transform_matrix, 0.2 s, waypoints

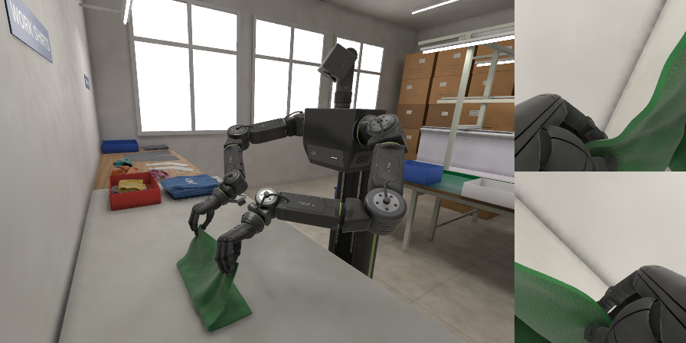R 632 -21 124, 28 2 -96, 96 7 28, 0, tips 15 38 102, 19 49 106, 3 45 104, -11 42 102, -23 44 92. L 633 216 131, 30 41 -86, -95 10 -29, 0, tips 15 -36 104, 18 -48 106, 3 -44 104, -11 -40 102, -23 -42 92. Base. Camera 842 714 514, -49 -84 -24, -87 49 3
right matrix: -0.075 0.956 0.283 0.632 0.997 0.072 0.021 -0.021 0.000 0.283 -0.959 0.124; gripper: 0.000; thumb: 0.015 0.038 0.102; index: 0.019 0.049 0.106; middle: 0.003 0.045 0.104; ring: -0.011 0.042 0.102; little: -0.023 0.044 0.092
left matrix: 0.036 -0.954 0.299 0.633 -0.906 0.095 0.412 0.216 -0.421 -0.286 -0.861 0.131; gripper: 0.000; thumb: 0.015 -0.036 0.104; index: 0.018 -0.048 0.106; middle: 0.003 -0.044 0.104; ring: -0.011 -0.040 0.102; little: -0.023 -0.042 0.092
base: 0.000 0.000 0.000

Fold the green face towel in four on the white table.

right matrix: -0.075 0.928 0.366 0.624 0.997 0.071 0.025 -0.020 -0.003 0.367 -0.930 0.100; thumb: 0.015 0.053 0.095; index: 0.017 0.036 0.101; middle: 0.003 0.043 0.103
left matrix: 0.071 -0.926 0.370 0.626 -0.912 0.090 0.399 0.215 -0.403 -0.366 -0.839 0.102; thumb: 0.015 -0.053 0.095; index: 0.016 -0.035 0.101; middle: 0.003 -0.041 0.102; little: -0.023 -0.041 0.092
